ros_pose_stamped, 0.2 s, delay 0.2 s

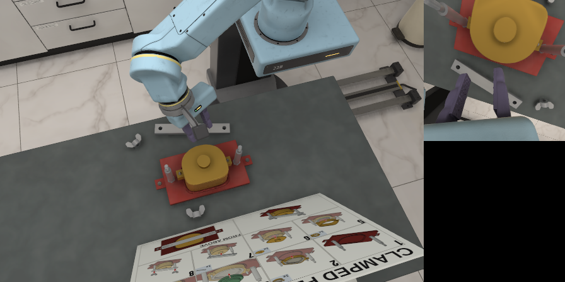R 411 -364 92, 37 20 -91, 49 -87 0, 36. Camera 688 -409 708, -38 12 -92, 27 96 1
pose: {position: {x: 0.4114, y: -0.3642, z: 0.0921}, orientation: {x: -0.945, y: -0.247, z: -0.208, w: 0.053}}
gripper: {position: 0.0363}

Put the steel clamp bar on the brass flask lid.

pose: {position: {x: 0.3853, y: -0.3608, z: 0.0745}, orientation: {x: -0.898, y: -0.423, z: -0.106, w: 0.051}}
gripper: {position: 0.0357}
